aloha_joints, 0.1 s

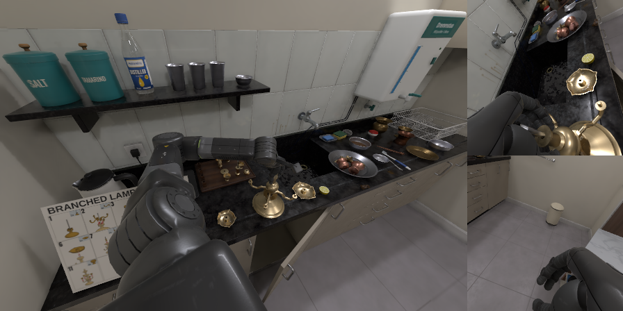R joints 87 123 -99 63 138 -69 -50, 96 -733 221, 9 32 -94, 96 -27 0, 19, tips 15 30 124, 23 64 125, 7 64 125, -10 40 66, -22 39 59. L joints 40 74 -44 122 44 -76 63, 427 364 190, 0 2 -100, -95 -30 0, 35, tips 15 -22 124, 24 -72 125, 6 -72 125, -10 -39 63, -21 -39 59. Torso joints 381. Base. Head 57 38. Camera 35 71 666, 43 66 -61, 84 -54 0
[0.690, 1.284, -0.771, 2.126, 0.774, -1.333, 1.095, 0.37, 0.015, -0.022, 0.124, 0.024, -0.072, 0.125, 0.006, -0.072, 0.125, -0.010, -0.039, 0.063, -0.021, -0.039, 0.059, 1.519, 2.150, -1.726, 1.101, 2.404, -1.203, -0.868, 0.20, 0.015, 0.030, 0.124, 0.023, 0.064, 0.125, 0.007, 0.064, 0.125, -0.010, 0.040, 0.066, -0.022, 0.039, 0.059, 0.381, 0.000, 0.000, 0.000, 0.998, 0.663]

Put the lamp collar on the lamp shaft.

[0.691, 1.284, -0.771, 2.126, 0.774, -1.333, 1.095, 0.37, 0.015, -0.021, 0.124, 0.024, -0.071, 0.125, 0.006, -0.072, 0.125, -0.010, -0.039, 0.065, -0.021, -0.040, 0.058, 1.519, 2.151, -1.726, 1.101, 2.404, -1.203, -0.868, 0.20, 0.015, 0.030, 0.124, 0.023, 0.063, 0.125, 0.006, 0.064, 0.125, -0.010, 0.040, 0.065, -0.022, 0.039, 0.059, 0.381, 0.000, 0.000, 0.000, 0.998, 0.663]
